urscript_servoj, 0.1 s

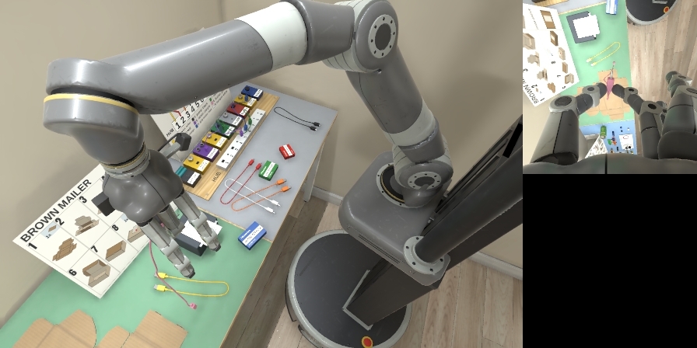R joints -30 33 51 66 -61 111 -141, 360 521 1278, 0 0 -100, -100 0 0, 8, tips 0 -17 176, 30 100 174, 0 14 178, -30 100 174. Torso joints 813. Base. Camera 64 595 1777, 37 -44 -82, -76 -65 0
servoj([-0.5321, 0.5801, 0.8863, 1.1468, -1.0690, 1.9448, -2.4608])
rq_move(242)
set_thumb([0.000, -0.017, 0.176])
set_index([0.030, 0.100, 0.174])
set_middle([0.000, 0.014, 0.178])
set_ring([-0.030, 0.100, 0.174])
set_torso([0.813])
set_base([0.000, 0.000, 0.0000])

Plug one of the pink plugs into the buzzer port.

servoj([-0.5780, 0.5843, 0.8522, 1.0656, -1.1150, 2.0374, -2.5050])
rq_move(255)
set_thumb([0.000, -0.012, 0.174])
set_index([0.030, 0.101, 0.173])
set_middle([0.000, 0.007, 0.176])
set_base([0.000, 0.000, -0.0001])
